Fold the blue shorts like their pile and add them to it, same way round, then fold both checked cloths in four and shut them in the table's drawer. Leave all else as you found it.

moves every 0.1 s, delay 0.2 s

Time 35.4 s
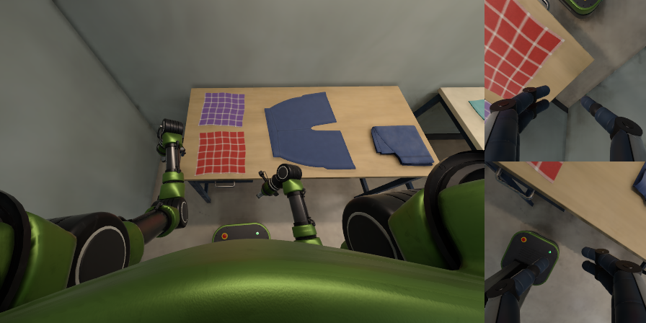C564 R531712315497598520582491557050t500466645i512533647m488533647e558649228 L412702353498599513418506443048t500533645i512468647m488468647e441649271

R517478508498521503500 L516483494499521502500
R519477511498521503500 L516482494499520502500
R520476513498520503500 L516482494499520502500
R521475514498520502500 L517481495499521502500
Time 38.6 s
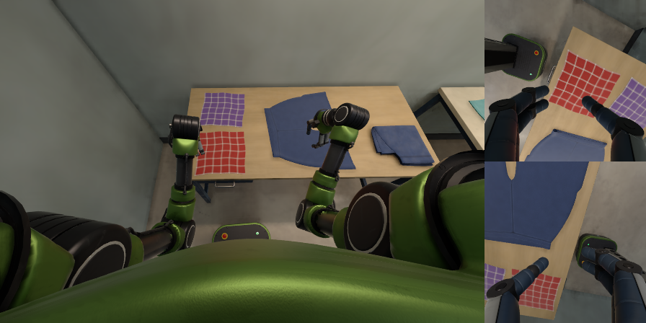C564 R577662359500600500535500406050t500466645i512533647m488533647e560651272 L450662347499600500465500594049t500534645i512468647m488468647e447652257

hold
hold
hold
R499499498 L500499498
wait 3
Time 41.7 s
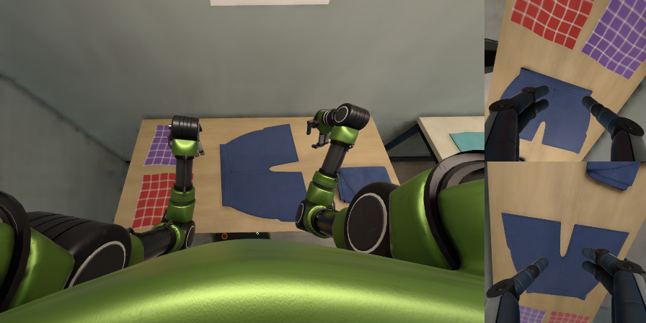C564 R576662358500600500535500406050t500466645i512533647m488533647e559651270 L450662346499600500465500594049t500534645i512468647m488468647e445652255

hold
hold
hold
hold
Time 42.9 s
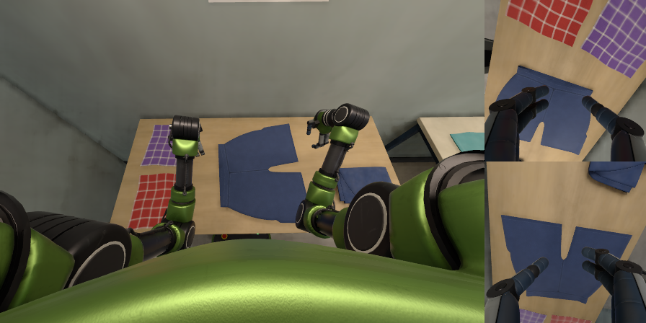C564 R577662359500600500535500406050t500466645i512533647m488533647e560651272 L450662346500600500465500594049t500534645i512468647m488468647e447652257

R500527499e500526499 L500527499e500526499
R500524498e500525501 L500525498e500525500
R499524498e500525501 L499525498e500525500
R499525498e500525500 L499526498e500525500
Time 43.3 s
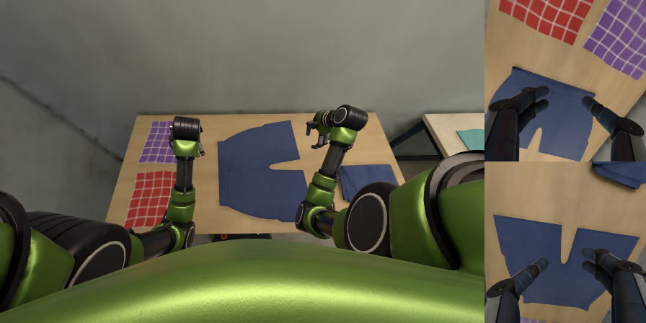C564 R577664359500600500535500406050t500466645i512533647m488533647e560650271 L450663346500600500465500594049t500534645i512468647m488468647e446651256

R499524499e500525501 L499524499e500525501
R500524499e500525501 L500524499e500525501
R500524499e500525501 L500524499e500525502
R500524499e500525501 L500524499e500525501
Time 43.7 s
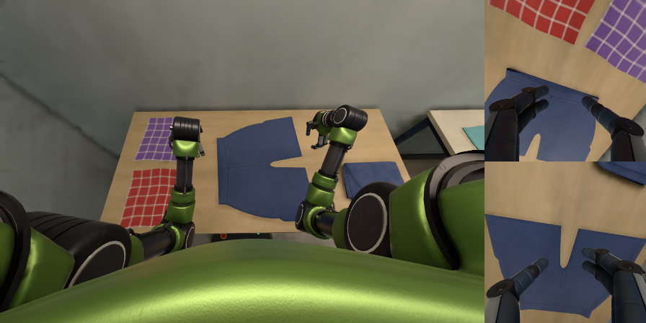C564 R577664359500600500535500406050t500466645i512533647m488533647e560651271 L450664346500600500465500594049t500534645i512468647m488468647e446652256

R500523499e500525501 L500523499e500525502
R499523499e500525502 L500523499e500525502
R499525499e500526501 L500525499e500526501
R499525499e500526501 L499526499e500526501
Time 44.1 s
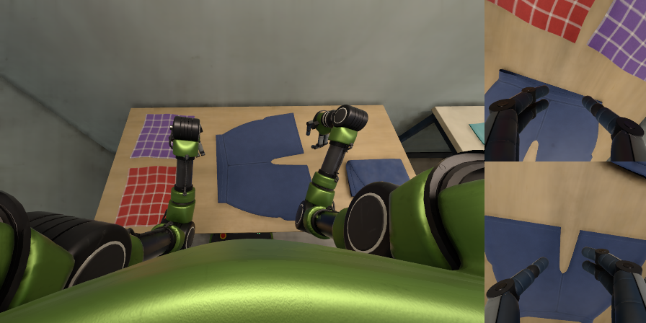C564 R577664359500600500535500406050t500466645i512533647m488533647e560651271 L450663346500600500465500594049t500534645i512468647m488468647e446652256

R500523499e501526502 L499524499e500526502
R500518499e501525504 L499519499e501525504
R500512499e501518504 L500512499e501518504
L500505499
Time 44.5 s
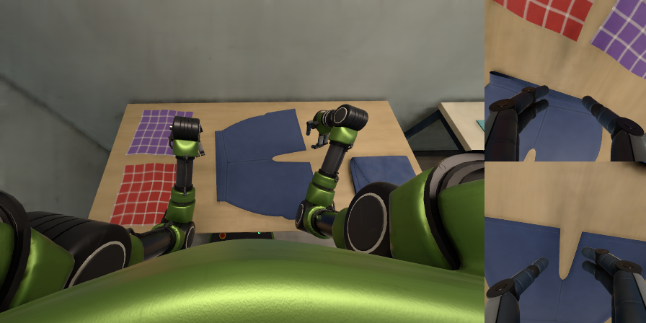C564 R577663359500600500535500406050t500466645i512533647m488533647e560651272 L450663346500600500465500594049t500534645i512468647m488468647e446652257

hold
hold
hold
R499500507 L502501503
R498501518 L505501509
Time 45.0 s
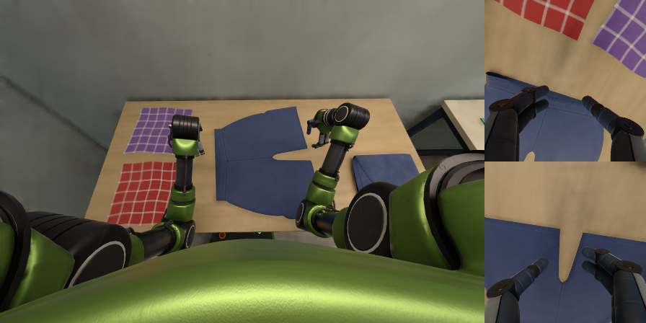C564 R577662359500600500535500406050t500466645i512533647m488533647e560651272 L450662346500600500465500594049t500534645i512468647m488468647e447652257

R497502533500501500500 L509503518500501500500
R496504544500502500500 L512504524500502500500
R495505551 L514506528500502500500
R495506553501502500500 L515507528500502500500
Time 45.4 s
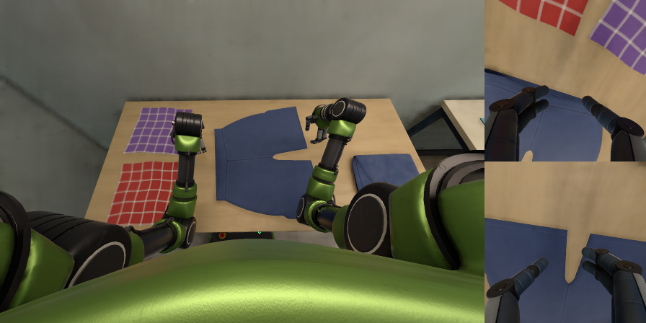C564 R576663369500600500534500406050t500466645i512533647m488533647e562649280 L453663352499600500466500594049t500534645i512468647m488468647e448651262

R494507553501502500500 L515508528500502500500
R495509553501502500500 L515509528501502499500
R495511553501502500500 L515511528501503499500
R495512552501503500500 L514513528
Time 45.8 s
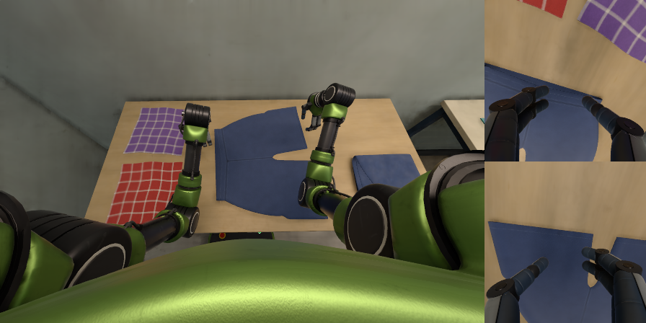C564 R574665385499600499532499405050t500466645i512533647m488533647e563645290 L457665361499600499468500595049t500534645i512468647m488468647e449649268

R495515551501503499500 L514516528500503500500
R494518550501503499500 L514519528500503500500
R494522548501503499500 L514523527501504500500
R495526545501503500500 L514527525501504499500
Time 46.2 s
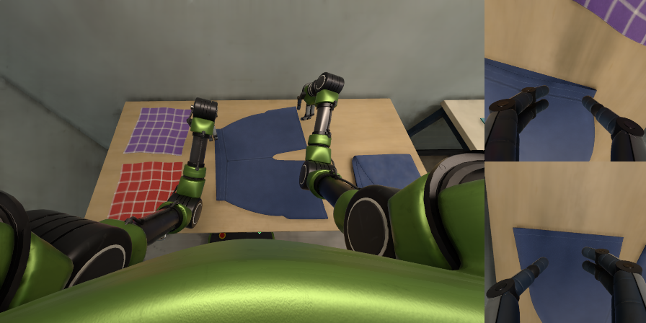C564 R572671406500600499528499404050t500466645i512533647m488533647e563636307 L463671372500600499471501596049t500534645i512468647m488468647e452646277

R496531537502503500500 L512531521
R497532529502503500500 L509532517501503500500
R498529519 L506529511501502500500
R498522511501502500500 L504522506
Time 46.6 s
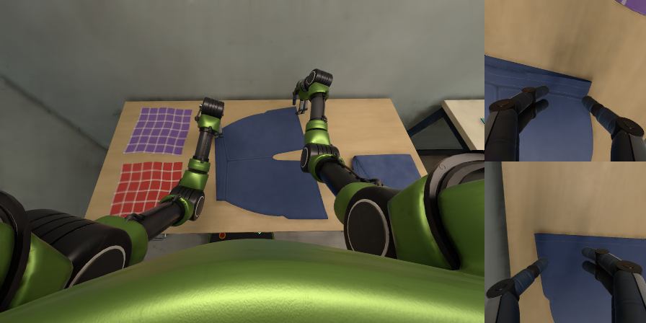C564 R570682420500600499525499403050t500466645i512533647m488533647e563627317 L467682381500600499475501597049t500534645i512468647m488468647e453644281

R498513504 L501512503
L500505500
hold
hold
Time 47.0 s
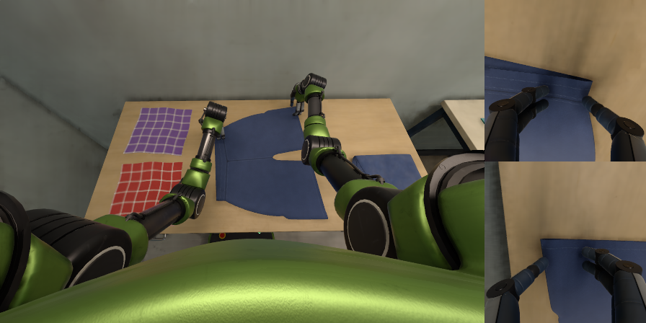C564 R570688423500600499523500403050t500466645i512533647m488533647e563624320 L468687383500600500476500597049t500534645i512468647m488468647e454644282

hold
R500500499 L499500500
R500503499 L499504500
R500505499 L499508499
L500509499
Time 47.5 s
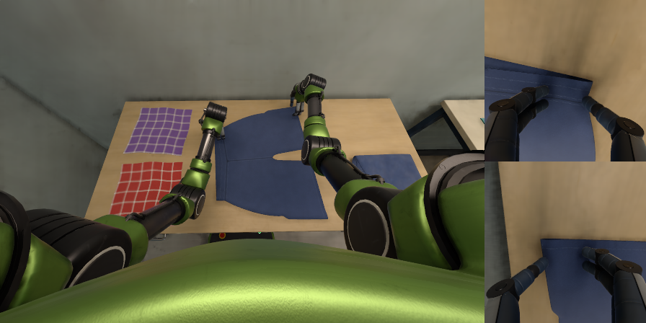C564 R570688423500600500523500403050t500466645i512533647m488533647e563624320 L468688383500600500476500597049t500534645i512468647m488468647e453644282

R499500499 L500508499
L500506499
R499499498 L499505499
R500501498 L499505499
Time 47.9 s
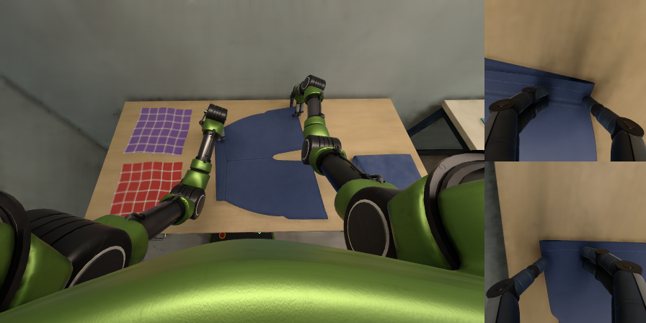C564 R570689423499600500523500403050t500466645i512533647m488533647e563624320 L468691383500600500476500597049t500534645i512468647m488468647e453644281

L499506499i500499500m500499500
R500501499 L499505499
R499501500 L499504499
hold
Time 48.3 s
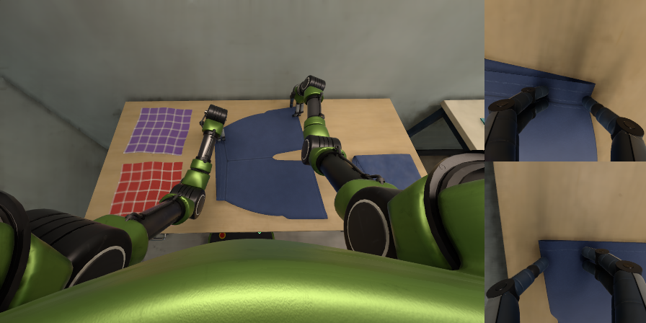C564 R570690423499600500523500403050t500466645i512533647m488533647e563624321 L468691383500600500476500597050t500534645i512467646m488467646e453644282

R499501500
hold
R499500499
R499500499 Li500500501
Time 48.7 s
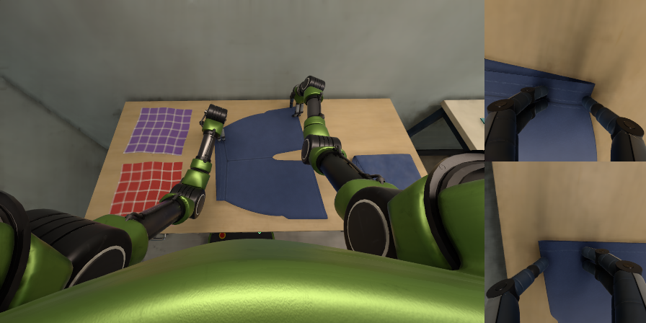C564 R570690423500600500523500403050t500466645i512533647m488533647e563624321 L468691383500600500476500597050t500534645i512467646m488467646e453644282

R499501499
hold
Lt500501500
hold
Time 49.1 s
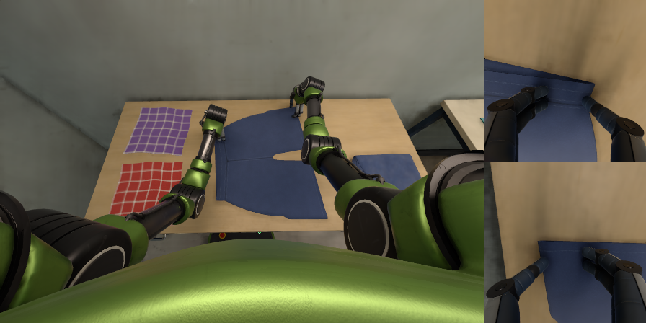C564 R570691423500600500523500403050t500466645i512533647m488533647e563624321 L468691383500600500476500597050t500534645i512467646m488467646e453644282

hold
R500500499 Lm500500501
R500502499
R500503499
hold
R499502499 Li500500501
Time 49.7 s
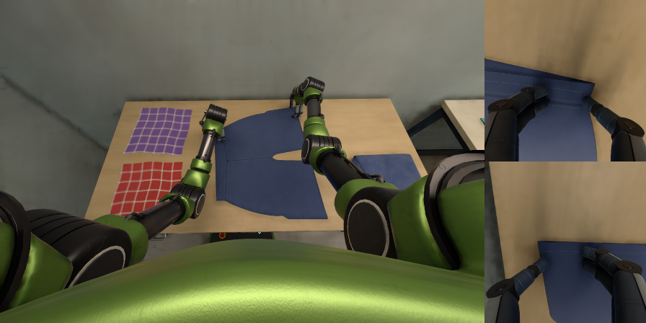C564 R570691424500600500523500403050t500466645i512533647m488533647e563624321 L468691383500600500476500597050t500534645i512467646m488467647e453644282

hold
R499503499
L500504498t500501501
hold
hold
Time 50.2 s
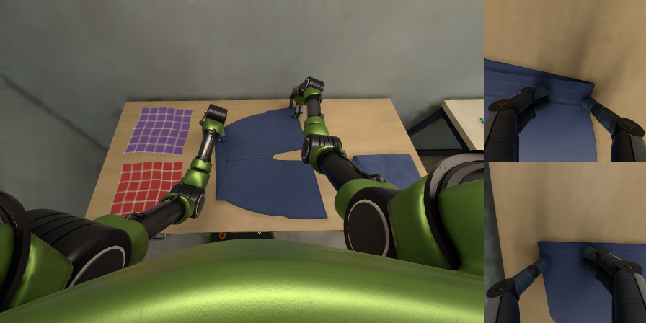C564 R570692424500600500523500403050t500466645i512533646m488533646e563623322 L468691384500600500476500597050t500534645i512467647m488467647e453644283

R500503498t500505500i500495500m500495500 L500504497t500495500i500505500m500505500
R500503496 L500505496t500494500
R501503494t500505500 L500505494t500494499i500505500m500505500
R501503493t500505500i500495500m500495500 L500505494t500494499i500505500m500505500
R501503493t500505500i500496500m500496500 L501505493t500494500i500505500m500505500
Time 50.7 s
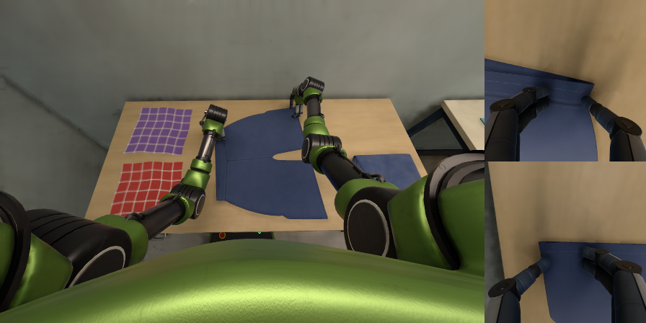C564 R570692423500600500523500403044t500470646i512531646m488531646e563624321 L469691383500600500476500597044t500531646i512470647m488470647e453644282

R501503493t500505500i500496501m500496501 L501504493t500495500i500505500m500505500
R501503492t500505500i500496501m500496501 L501505492t500495500i500504500m500505500
R501503492t500505500i500496501m500496501 L501505492t500494500i500504501m500504501
R501503492t500505500i500496500m500496500 L501505492i500504501m500504501
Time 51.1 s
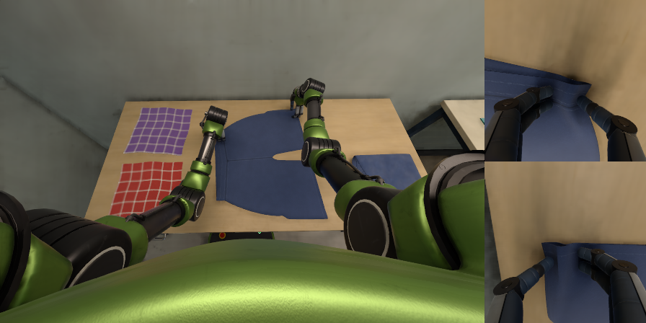C564 R571692422500600500523500403032t500475646i512525646m488525646e563626319 L469691381500600500476500597033t500525646i512476646m488476646e453645280

R501503492t500505500i500496500m500496500 L501505492t500495500i500503501m500504501
R501503492t500505500i500496501m500496501 L501505492t500494500i500504501m500504501
R501503492t500505500i500497501m500497501 L501505492t500494500i500504501m500504501
R501503493t500505500i500497501m500497501 L501505492t500494500i500503501m500504501
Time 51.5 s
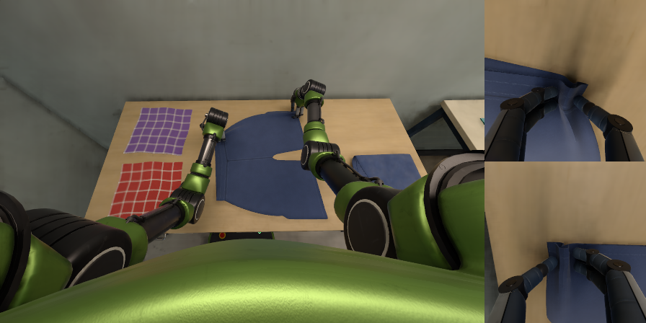C564 R571692420500600500523500403020t500481646i512518646m488518646e563628317 L469691379500600501476499597021t500520646i512482646m488482646e453646278

Rt500506500i500497501m500496501 L500506494t500494500i500504501m500504501
R501504496t500506500i500497501m500496501 Lt500494500i500504501m500504501
Rt500506500i500496501m500496501 Lt500494499i500504500m500505500
Rt500507499i500496500m500495500 Lt500494499i500504500m500505500
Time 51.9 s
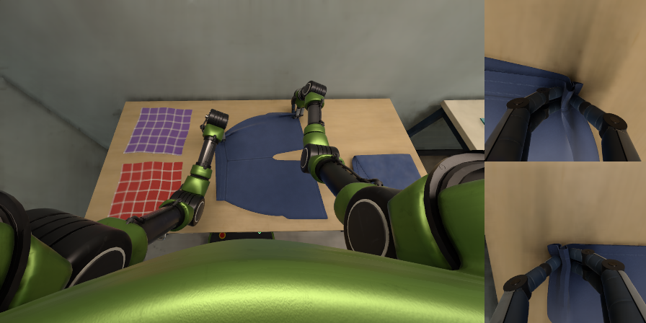C564 R571692418500600500523500403011t500485646i512513646m488513646e563629316 L470691378500600501476499597010t500515646i512488646m488488646e453646277

Rt500503499i500495500m500494500 L499505498t500498499i500505500m500506500
Ri500495500m500494500 Lm500501500
R500505499i500494500m500499499 Li500501500m500502499
R500505499t500506498i500498499m500497498 L499506499t500494498i500502499m500504499
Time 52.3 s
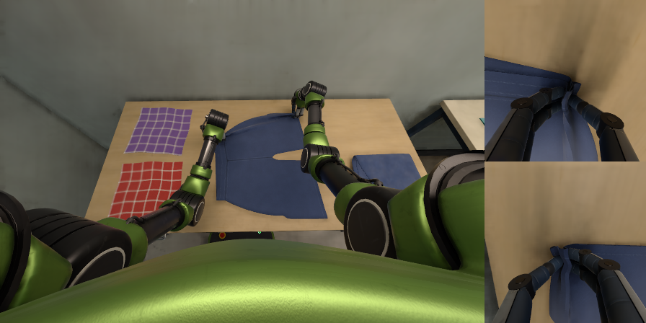C564 R571691419499600500523500403004t500488647i512509647m488509648e563629316 L470691378500600501476499597005t500513646i512491647m488491647e453646278

Rt500509497i500496498m500494498 Lt500490497i500505498m500506498
Rt500512495i500494497m500492497 Lt500489496i500506497m500508497
hold
Rm500492497 Li500506498
R500503498t500511495i500492497m500490496 L499505498t500488495i500508497m500509496
R500498497t500517492i500487495m500486494 L499503498t500483491i500512495m500513494
R500491496t500519490i500485493m500484493 L499500498t500480490i500514494m500515493
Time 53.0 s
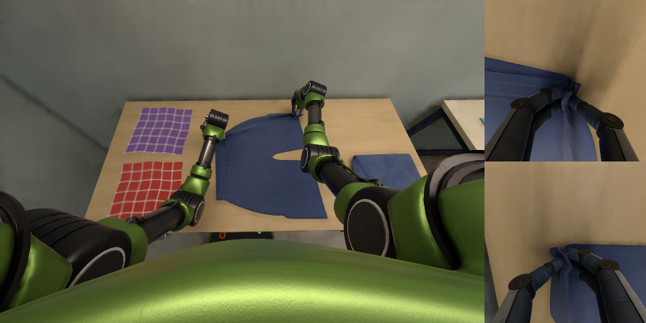C564 R571691418500600500523500403001t500491645i512509646m488509647e563629316 L470691378500600501476499597003t500512646i512491646m488492646e453646278

R500480494t500519490 L500495497
R500469492 L500490496i500514494
R500463489 L500487495
R500462486 L499485494
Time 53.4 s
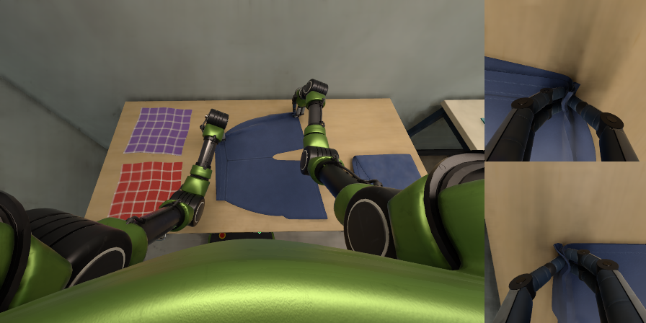C564 R571686416500600500523500403000t500492645i512507646m488508647e563631313 L470690377500600500476500597001t500511645i512492646m488492646e453646276

R500462485 L499486494
R501463484 L500486495
R501465482 L500487495
R501466479 L500487495
